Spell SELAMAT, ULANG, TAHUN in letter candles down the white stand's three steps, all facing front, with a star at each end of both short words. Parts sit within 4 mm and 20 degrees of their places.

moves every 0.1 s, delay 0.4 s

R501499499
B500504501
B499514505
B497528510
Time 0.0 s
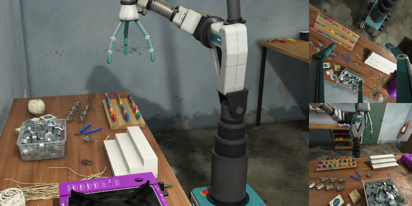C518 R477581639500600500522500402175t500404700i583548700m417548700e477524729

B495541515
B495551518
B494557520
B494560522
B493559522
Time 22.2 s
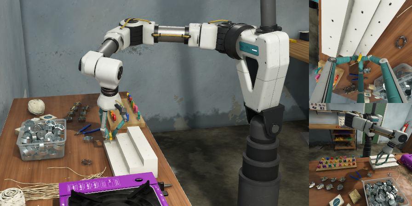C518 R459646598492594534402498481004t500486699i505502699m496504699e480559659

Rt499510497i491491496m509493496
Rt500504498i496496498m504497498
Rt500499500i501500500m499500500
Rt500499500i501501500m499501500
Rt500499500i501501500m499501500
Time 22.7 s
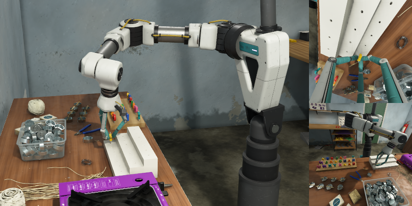C518 R459647598492594534402498481004t500486699i505502699m496504699e480559659

Rt500498500i502501500m498501500
Rt500496500i505502500m495502500
Rt500492500i512506500m489506500
Rt500495500i510506500m490505501
Rt500499500m493503501
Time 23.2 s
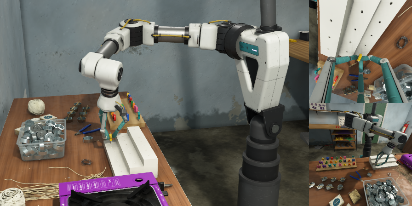C518 R459647598492594534402498481009t500483699i507504700m494505699e480559659

Rt500501500
hold
Rt500501500m499500500
hold
hold
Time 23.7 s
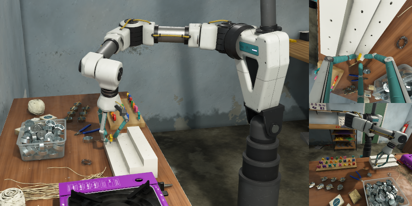C518 R459647598492594534402498481030t500478699i518510700m483510700e480559659

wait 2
R502496499
R502492499
R501484499
R501477500
R503473504
R505473508500501500500
R507477513500505500500
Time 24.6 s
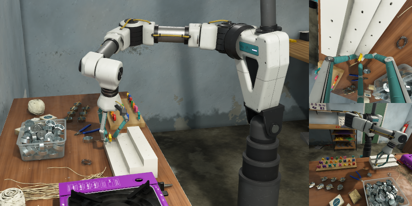C518 R459646598492594534402498481030t500479699i518510700m482510700e480559659

R507480518500511500500
R508485522501520500500
R508490525500529499500
R508494528500536499500
R508496529500540499500e506504527
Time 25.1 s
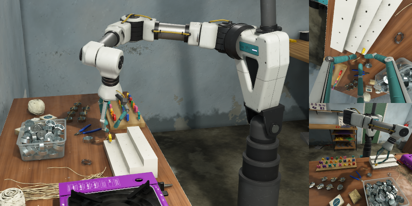C518 R460637600492594534402498482030t500479699i518510700m482510700e481555662

R509497530500542499500
R509497530500543500500
R510499530500543500500
R511499531500543499500
R512499531500542499500
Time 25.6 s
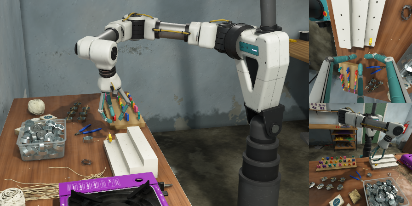C518 R464633612509594534404499529030t500479699i518510700m482510700e483555674

R512498531500542500500
R512499531500542500500
R513499530500543500500e528504547
R514499530500543500500
R514498530499543500500
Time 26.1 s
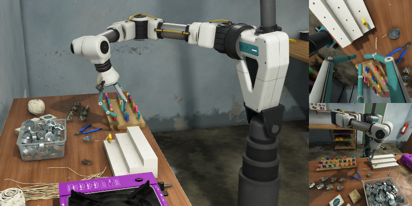C518 R469633623527594523435500576030t500479699i518510700m482510700e488558687

R515499530499543500500
R515499530499543500500
R516498529500542500500
R517498528500542500500
R517498528500542500500
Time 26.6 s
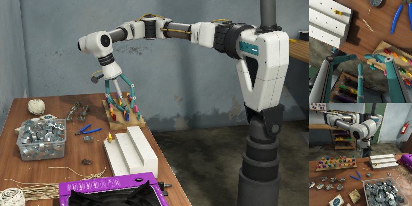C518 R474633635534594502493500600030t500479699i518510700m482510700e500560707

R517499528500543500500
R517500527500543500500
R517501526500543501500
R516503524500541501500
R516506522500538501500e556506522
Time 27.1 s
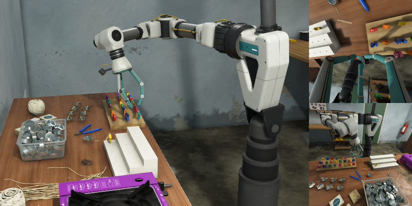C518 R481633648527594479558502582030t500479699i518510700m482510700e525563729

R512512515500531500500e543507516
R508516508500523500500
R504515502500514500500
R502511500500507500500
R501506499
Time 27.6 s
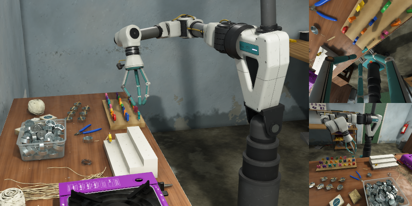C518 R486635658509594467594502534030t500479699i518510700m482510700e548565740

hold
hold
hold
hold
hold
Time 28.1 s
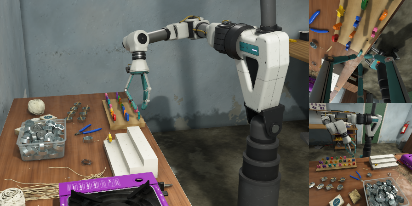C518 R487640659504594466598502518030t500479699i518510700m482510700e552566741

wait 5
R501506499500501500500t500504500i496498500m504498500
R501513498500502500500t500505500i495497500m505497500
R501517498t500505500i495497500m505497500
R501514499t500505500i495497500m505497500
R502509499t500505500i495497500m505497500
Rt500505500i495497500m505497500
Rt500499500i495497500m501500500
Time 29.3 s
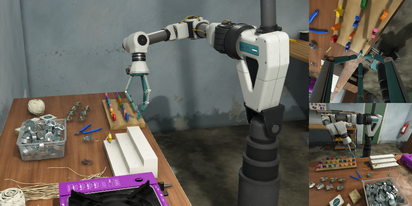C518 R487642659504594466598502517023t500482699i515509700m485509700e552566741

Rt500503499i497498499m503498499
R501499500t500508497i493496496m508494496
Rt500513495i490493494m513492494
Rt500513495i490492495
Ri493492497m509492496
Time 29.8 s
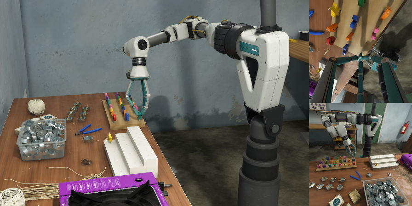C518 R487646658503594466599502516011t500486700i509505700m491506700e551565741

Rt500511496m507491496
Rt500511497i493491496
hold
hold
R501494499
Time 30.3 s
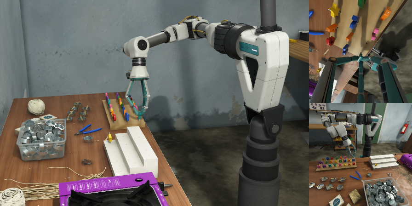C518 R487646658503594466599502516005t500488699i505505698m495505698e551566741

R501488499t500512496i494491496m506490496
R501480497
R499473494500499500500
R498471489500495500500
R495472484500488500500i496491497m506491497
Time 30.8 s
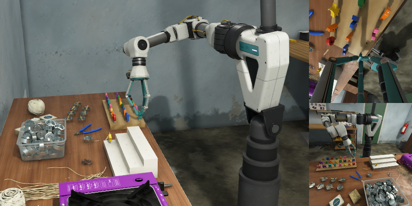C518 R487646658503594466599502516005t500487699i505504698m495505698e551565741

R492476480500479500500
R490479477500471500500
R488483474500465500500
R488486471500462500500
R488490469500460500500i497491498m505491497e444491470
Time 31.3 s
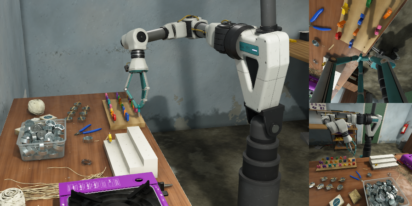C518 R486635655506594466597502524005t500487699i505504698m494504698e545565739

R487492468500460500500e446491466
R487494468500460501500
R488496467500460501500
R488497466500460501500t500513495m504490497
R488498465500460500500
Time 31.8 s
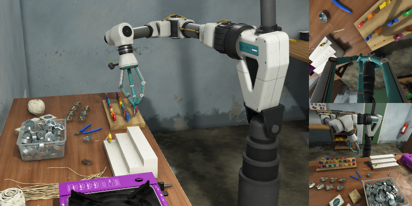C518 R481629644523594474572502570005t500487699i506503698m494504698e522562728

R488498465500460500500
R489499465500460500500e462494451
R489498465500460501500
R490498465500459501500
R490499464500459501500
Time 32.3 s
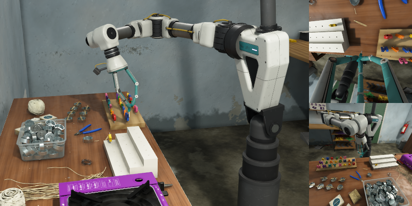C518 R476628633532594489526503597005t500487699i506503698m494504698e505560713

R491499464500460500500
R491499464500460500500
R492498464500460500500
R493499464500459501500e486490452
R493499464500459501500e489482452
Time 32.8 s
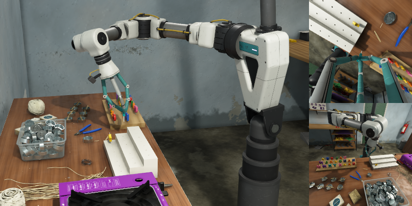C518 R471628619533594509467502594005t500487699i506503698m494504698e490558691

R493499464500460501500e492481454
R493499465500460500500e494486457
R494502466500460500500
R495507467500460500500
R497513471500461500500
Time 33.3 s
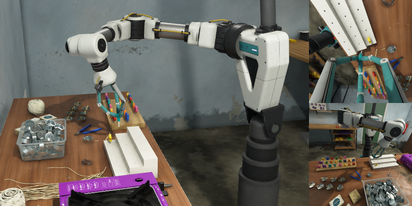C518 R466628605522594526420502560005t500487699i506503698m494504698e482554669

R499519477500464500500
R501521486500471500500
R502521493499479500500
R502516498499488500500
R501510500
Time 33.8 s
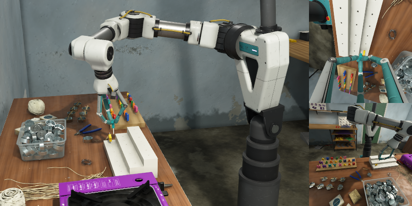C518 R462631592504594534400503505005t500487699i506503698m494504698e480551653

R501505500
hold
hold
hold
hold
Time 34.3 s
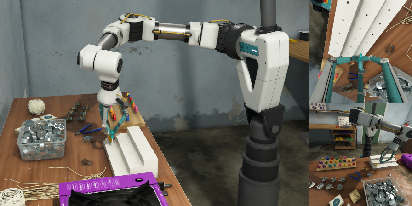C518 R461639588494594534403503476005t500487699i506503698m494504698e480553650

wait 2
R501500500
R500502501
R500504502499500501500
R500505502
R501505502
R501505501
R501505500
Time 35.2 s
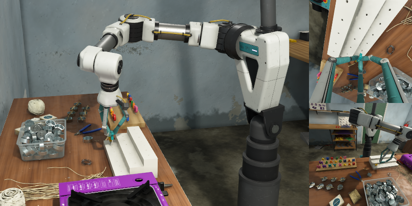C518 R461640588494594533403503476005t500487699i506503698m494504698e480554651

R501505499
R501505499
R501505499
R501505500
R502504500
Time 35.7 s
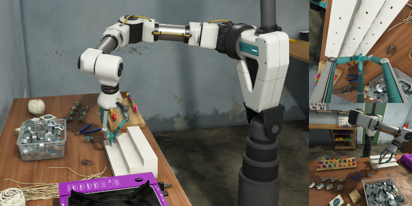C518 R461643589494594533403502476005t500487699i506503698m494504698e479555651

hold
hold
R501499499
hold
hold
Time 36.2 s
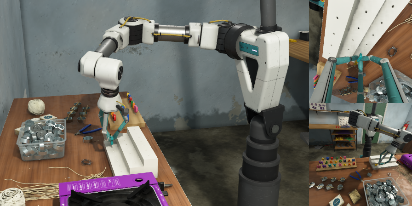C518 R461645589494594533403502476005t500487699i506503698m494504698e479556651

Rt500510497i498493498m503494498
Rt500503499i499498499m501498499
Rt500499500i501500500m499500500
Rt500499500i501501500m499500500
Rt500499500i502501500m498501500
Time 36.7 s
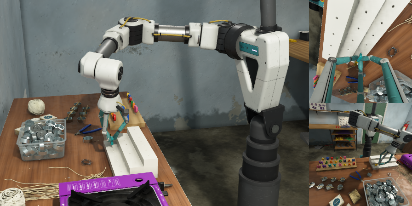C518 R461645589494594533403502476005t500487699i506503698m494504698e479557651

Rt500498500i503501500m497501500
Rt500494499i508504500m491504500
Rt500493500i510505501m491505501
Rt500496500m493504501
Rt500500501
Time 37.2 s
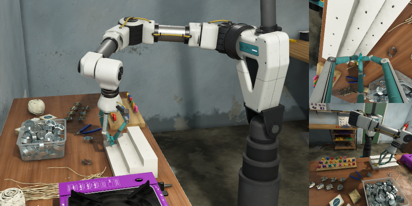C518 R461645589494594533403502476009t500484699i506505698m493505698e479557651

Ri502501500m498501500
hold
R501498500
R501494500
R501489500
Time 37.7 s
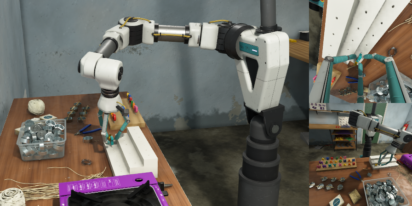C518 R461646589494594533403502476029t500478700i518510699m482510699e479557651

R501481500
R501475501
R501473506
R500475513500501500500
R499480520500506500500
R498485525500513500500e503493521
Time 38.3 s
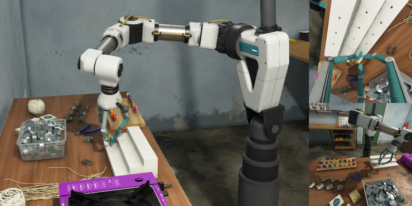C518 R461642589494594532403502476030t500479700i518510699m482510699e479555652

R497491528501522500500
R496494530501530500500
R495497532501536500500
R495498533500539500500
R496499533500540500500
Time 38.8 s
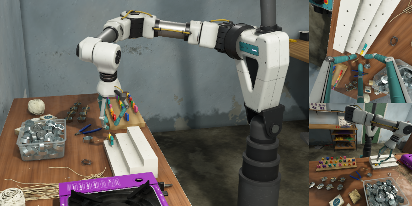C518 R460633596496594533401502484030t500479700i518510699m482510699e480551658

R496499533500540500500
R496499534500540500500
R497498534500540500500
R498498534500540500500e511505535
R499498534501540500500e513504535
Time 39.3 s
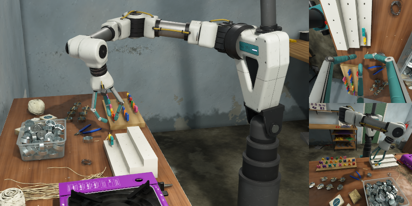C518 R459633611516594529409502542030t500479700i518510699m482510699e483553672

R499499534501541499500e515504536
R499498533500541500500
R500499534500541500500
R500499534500540500500
R501499533500540500500
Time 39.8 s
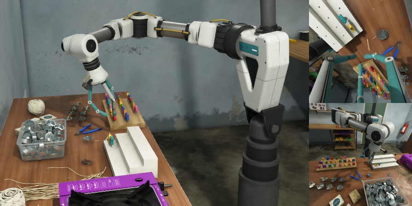C518 R459632625530594516449502586030t500479700i518510699m482510699e488555687

R501499533500540500500
R502498532500540500500
R502498532500540500500
R503499532500540500500
R503499531500541500500
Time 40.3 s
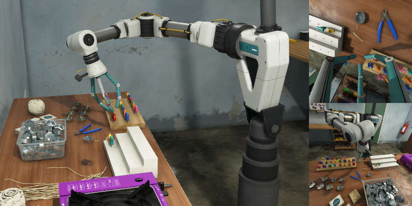C518 R458632638533594496506502600030t500479700i518510699m482510699e498558704

R503499531500541500500
R503498530500541500500
R503499530500540500500
R504501529500540500500
R504505527500538500500
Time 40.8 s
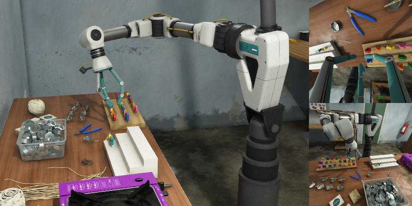C518 R458632651525594477562503579030t500479700i518510699m482510699e512561720

R503508523500535500500
R503513515500528500500
R502516507500520500500
R502514502500511500500
R502509499
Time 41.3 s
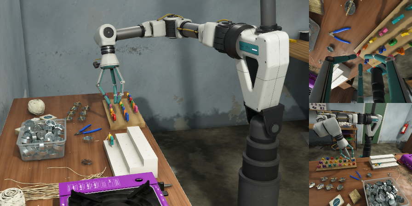C518 R458634662509594467594503533030t500479700i518510699m482510699e529563732

R502504499
R501501499
hold
hold
hold
